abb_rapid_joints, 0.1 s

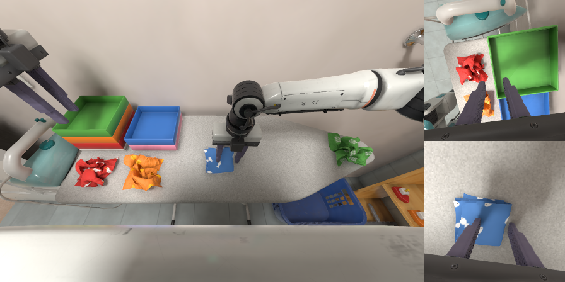R joints 90 27 -101 112 -94 76 -96, 381 -57 894, 0 7 -100, 1 -100 -7, 57. L joints 114 70 -96 101 -79 105 -58, 420 390 1078, 0 0 -100, 100 -1 0, 36. Torso joints 385. Base. Head 0 55. Camera 142 0 1344, 57 0 -82, 0 -100 0
T_ROB_R: MoveAbsJ [90.4,27.2,-101.3,111.7,-93.5,75.7,-95.6], vmax, fine, tool0;
T_ROB_R: g_MoveTo 56.5;
T_ROB_L: MoveAbsJ [113.5,70.2,-95.8,101.2,-78.9,104.6,-58.4], vmax, fine, tool0;
T_ROB_L: g_MoveTo 35.6;
Set_torso [385.4];
Set_base [0.0,0.0,0.0];
Set_head [0.0,54.9];

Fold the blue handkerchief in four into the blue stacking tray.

T_ROB_R: MoveAbsJ [90.1,26.5,-101.2,111.4,-93.6,75.4,-95.2], vmax, fine, tool0;
T_ROB_R: g_MoveTo 46.7;
T_ROB_L: MoveAbsJ [113.6,70.1,-95.8,101.1,-78.9,104.6,-58.4], vmax, fine, tool0;
Set_base [-0.1,0.1,0.0];
